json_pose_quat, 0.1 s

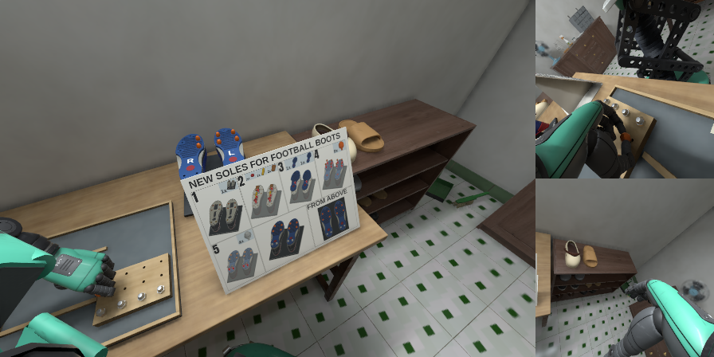R 480 -335 551, 0 0 -100, 100 0 0, 96, tips 15 -12 123, 21 106 124, 4 106 125, -13 107 122, -28 104 102. L 136 461 42, 0 1 -100, -20 98 1, 4, tips 17 -33 106, 18 -59 108, 6 -44 68, -9 -40 61, -21 -39 55. Base. Head 20 39. Camera 127 29 556, 66 27 -70, 34 -94 -4
{"right": {"position": [0.480, -0.335, 0.551], "rotation": [0.002, -0.706, -0.708, 0.001], "gripper": 0.096, "thumb": [0.015, -0.012, 0.123], "index": [0.021, 0.106, 0.124], "middle": [0.004, 0.106, 0.125], "ring": [-0.013, 0.107, 0.122], "little": [-0.028, 0.104, 0.102]}, "left": {"position": [0.136, 0.461, 0.042], "rotation": [0.000, 0.098, -0.995, -0.003], "gripper": 0.004, "thumb": [0.017, -0.033, 0.106], "index": [0.018, -0.059, 0.108], "middle": [0.006, -0.044, 0.068], "ring": [-0.009, -0.040, 0.061], "little": [-0.021, -0.039, 0.055]}, "base": [0.000, 0.000, 0.000], "head": [0.349, 0.681]}

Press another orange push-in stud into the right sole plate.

{"left": {"position": [0.139, 0.462, 0.063], "rotation": [0.001, 0.098, -0.995, -0.003], "gripper": 0.000, "thumb": [0.018, -0.037, 0.104], "index": [0.019, -0.052, 0.104], "middle": [0.006, -0.044, 0.066], "ring": [-0.010, -0.040, 0.059], "little": [-0.021, -0.040, 0.053]}}
